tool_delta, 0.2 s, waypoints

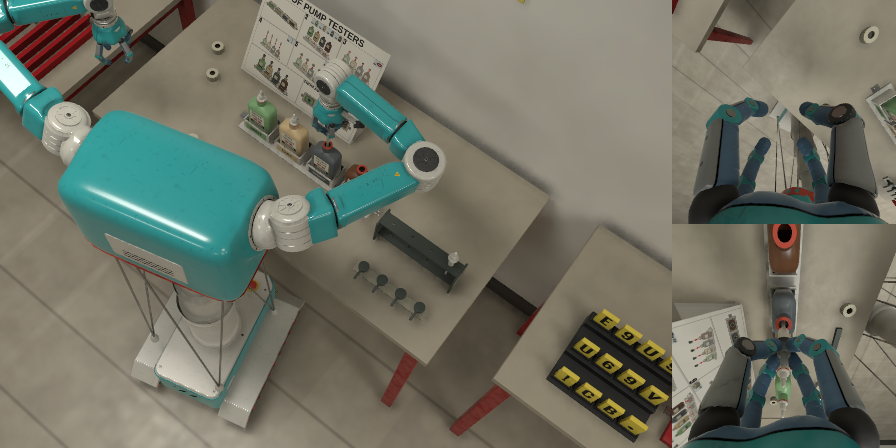R 50 1562 995, -2 100 0, -99 -2 -13, 10, tips 0 -12 122, 12 0 123, 0 11 123, -11 0 123. L -497 1517 1182, -1 100 -1, 60 1 80, 50, tips 0 31 123, 32 0 123, 0 -32 123, -31 0 123. Base. Camera 1796, 4 91 42, 100 -4 0

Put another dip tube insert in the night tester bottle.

R500500512500500500490t500510494i483500491m500483490r517500491 L500500500500500500501t500500500i500500500m500499500r499500500 B500500500
